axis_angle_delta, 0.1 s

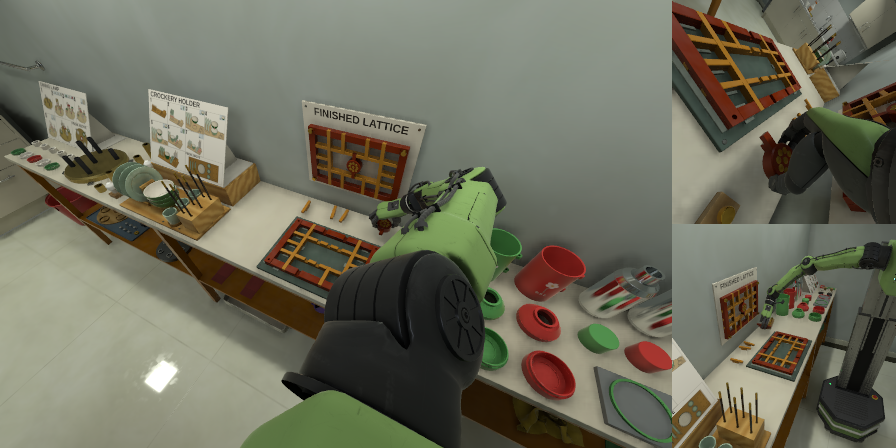R 181 -706 65, 8 -27 -96, 96 26 0, 45, tips 15 16 124, 24 76 125, 6 76 125, -10 35 65. Base. Head -65 48. Camera 82 -72 752, 28 -61 -74, -91 -42 0

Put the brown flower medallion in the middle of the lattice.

position: 4.7 3.0 -0.2; rotation: 0.53 0.72 0.45 1.4; gripper: 3.0; thumb: 0.2 2.1 -0.4; index: -0.1 -1.0 -0.2; middle: 0.0 -1.0 -0.3; ring: 0.0 0.0 0.0
base: 0.0 0.0 0.0
head: 0.2 0.0
